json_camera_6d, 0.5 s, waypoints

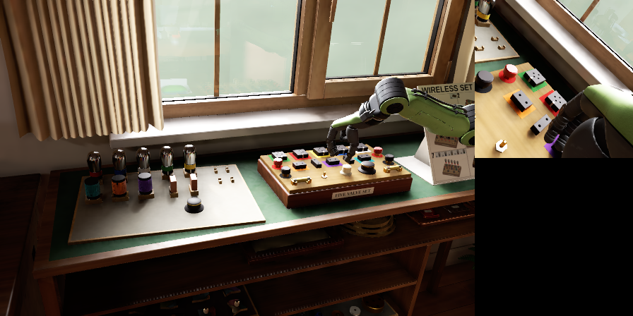R 285 -10 1108, -3 89 46, -59 -38 71, 29, tips 15 24 124, 24 69 125, 6 69 125, -10 41 63. Base. Camera 569, 3 -90 -43
{"arm": {"position": [0.285, -0.010, 1.108], "rotation": [-0.805, 0.250, -0.539, -0.593, -0.382, 0.709], "gripper": 0.029, "thumb": [0.015, 0.024, 0.124], "index": [0.024, 0.069, 0.125], "middle": [0.006, 0.069, 0.125], "ring": [-0.010, 0.041, 0.063]}, "base": [0.000, 0.000, 0.000]}

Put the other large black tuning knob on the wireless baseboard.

{"arm": {"position": [0.285, -0.011, 1.109], "rotation": [-0.805, 0.250, -0.539, -0.593, -0.381, 0.709], "gripper": 0.030, "thumb": [0.015, 0.024, 0.125], "index": [0.024, 0.069, 0.125], "middle": [0.006, 0.068, 0.126], "ring": [-0.010, 0.040, 0.066]}, "base": [0.011, 0.000, 0.000]}
